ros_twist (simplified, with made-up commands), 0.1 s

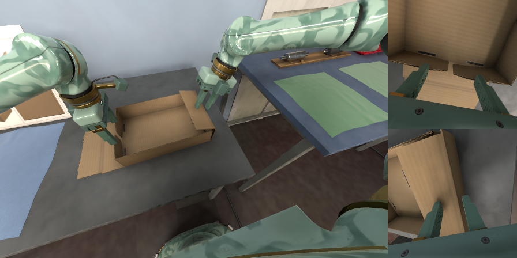R 542 -151 78, -1 40 -92, 4 -92 -40, 34. L 529 151 72, 0 0 -100, -100 -3 0, 77. Base. Head -17 54. Camera 232 -22 399, 56 -17 -81, -29 -96 0

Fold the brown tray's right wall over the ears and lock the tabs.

right_twist: {linear: {x: -0.005, y: 0.034, z: -0.020}, angular: {x: -0.22, y: -0.03, z: -0.01}}
right_gripper: {position: 0.030}
left_twist: {linear: {x: 0.000, y: 0.000, z: 0.000}, angular: {x: 0.00, y: 0.00, z: 0.00}}
left_gripper: {position: 0.080}
cmd_vel: {linear: {x: 0.000, y: 0.000}, angular: {z: 0.00}}
head: {pan: 0.00, tilt: 0.00}
